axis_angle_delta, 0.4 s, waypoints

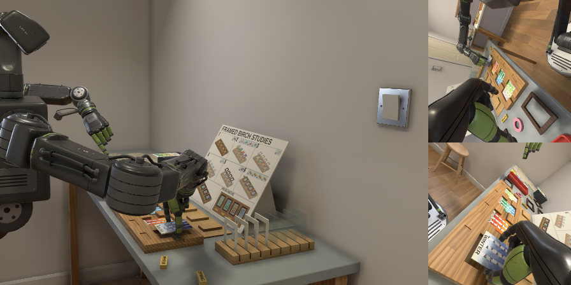R 410 -149 43, 7 6 -100, -2 100 6, 40, tips 15 9 124, 15 85 126, 6 43 68, -9 41 61, -21 40 55. L 318 334 171, 44 -3 -90, 8 100 1, 64, tips 15 7 124, 15 -100 125, 6 -44 75, -10 -40 66, -22 -39 59. Base. Camera 19 -1223 461, 42 89 -16, 91 -42 3

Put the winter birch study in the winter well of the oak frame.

right position: 0.0 -0.1 -0.2; rotation: -0.05 -0.66 0.75 0.3; gripper: 2.6; thumb: 0.0 0.4 0.0; index: 0.0 -0.4 0.0; middle: 0.0 0.0 0.0; ring: 0.0 0.0 0.0; little: 0.0 0.0 0.0
left position: 0.0 0.0 0.0; gripper: 6.3; thumb: 0.0 0.0 0.0; middle: 0.0 0.0 0.0; ring: 0.0 0.0 0.0; little: 0.0 0.0 0.0
base: 0.0 0.0 0.0
